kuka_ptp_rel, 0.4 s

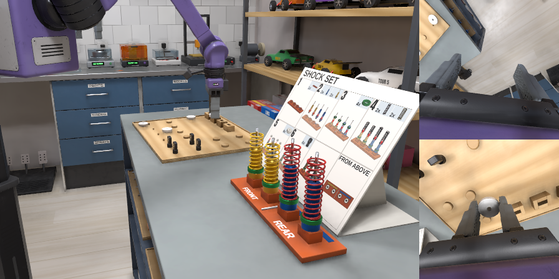R joints 121 -3 -23 95 50 -40 22, 498 -375 909, 1 0 -100, 82 57 0, 36. L joints 155 13 23 102 -4 -72 49, 490 166 1153, 0 0 -100, 0 100 0, 94. Torso joints 836. Base. Camera -593 -950 1220, 83 45 -31, 48 -88 0

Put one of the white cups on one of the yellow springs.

R: PTP_REL {A1 8.75, A2 6.99, A3 -7.40, A4 10.20, A5 -1.36, A6 1.37, A7 -12.81}
R: GRIP(25.8)
L: PTP_REL {A1 0.06, A2 0.03, A3 -0.02, A4 0.12, A5 -0.05, A6 0.09, A7 0.00}
